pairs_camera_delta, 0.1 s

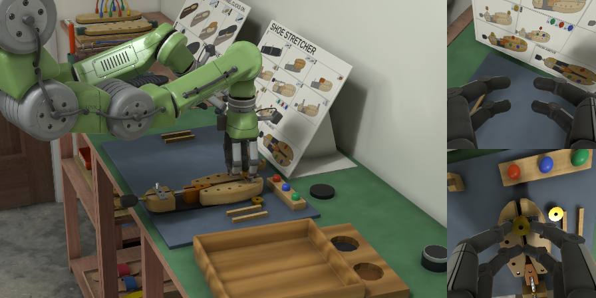R 36 48 1653, -2 90 43, 24 42 -88, 21, tips 18 -19 146, 18 18 146, -18 8 142, -18 -6 142. L -16 -108 1817, 43 47 77, 75 29 -60, 28, tips 18 22 130, 18 -21 130, -18 -22 131, -18 22 131. Base. Camera 816, 2 -90 -43

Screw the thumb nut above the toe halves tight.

R: position x=+1 y=-4 z=+8 rotation rx=-0.5 ry=+26.0 rz=+12.3 grip=-15 thumb thumb_x=+0 thumb_y=+11 thumb_z=-4 index index_x=+0 index_y=-14 index_z=-5 middle middle_x=+0 middle_y=-4 middle_z=-2 ring ring_x=+0 ring_y=+5 ring_z=-1 | L: position x=+0 y=+0 z=+0 grip=+1 thumb thumb_x=+0 thumb_y=+0 thumb_z=+0 index index_x=+0 index_y=+0 index_z=+0 middle middle_x=+0 middle_y=+0 middle_z=+0 ring ring_x=+0 ring_y=+0 ring_z=+0 | base forward=+0 left=+0 turn_left=+0.0
